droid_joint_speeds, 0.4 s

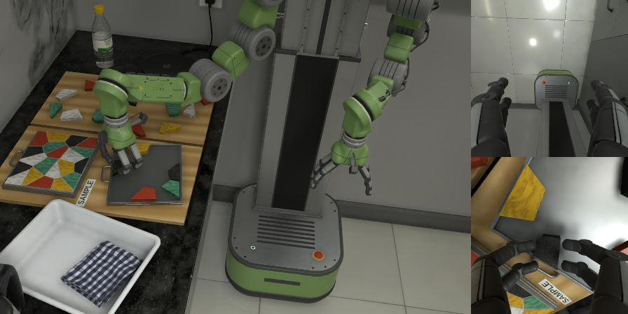R joints 44 7 42 65 119 149 25, 418 -522 29, 0 0 -100, 64 77 0, 36, tips 18 -26 131, 18 26 131, -18 26 131, -18 -25 131. L joints -22 -40 79 72 124 142 -124, 381 76 26, 0 0 -100, 0 -100 0, 126, tips 18 74 147, 18 -74 147, -18 -74 147, -18 74 147. Torso joints 698. Base. Camera 1406 -172 978, -75 -3 -66, -10 99 7

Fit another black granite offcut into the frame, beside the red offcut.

[0.14, -0.24, 0.29, 0.03, -0.17, 0.20, 0.04, 0.72, 0.000, 0.000, 0.000, 0.000, 0.000, 0.000, 0.000, 0.000, 0.000, 0.000, 0.000, 0.000, 0.00, 0.05, -0.11, 0.06, -0.01, 0.01, -0.01, 0.00, 0.000, 0.000, 0.000, 0.000, 0.000, 0.000, 0.000, 0.000, 0.000, 0.000, 0.000, 0.000, 0.011, 0.000, 0.000, 0.000]
